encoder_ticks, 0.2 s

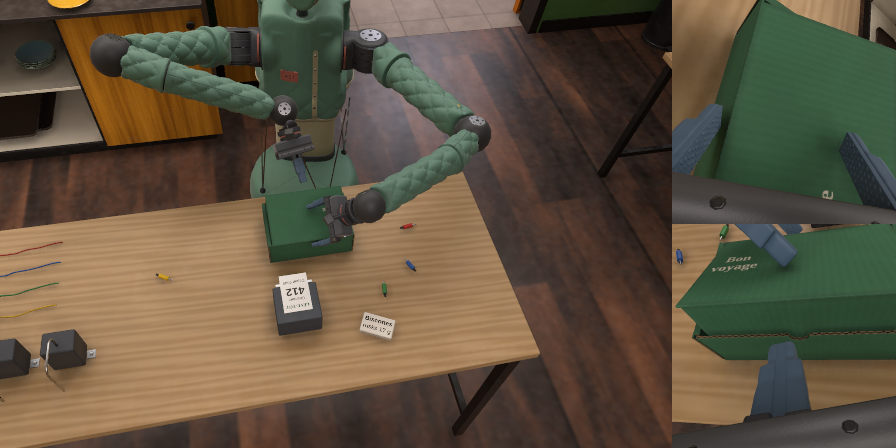R joints 125 34 -110 129 -120 59 86, 687 26 126, 71 30 -64, 39 -92 0, 0. L joints 95 38 -84 86 -48 74 -24, 845 65 108, -18 -70 -69, -89 -18 41, 100. Torso joints 433. Base. Camera 1783 81 1423, -58 3 -81, 0 100 4
3468,2438,797,3512,681,2720,3023,0,3128,2484,1096,3024,1497,2889,1774,100,433,0,0,2048

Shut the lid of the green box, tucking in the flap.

3475,2442,801,3525,689,2728,3027,0,3135,2499,1089,3063,1442,2846,1759,100,433,0,0,2048
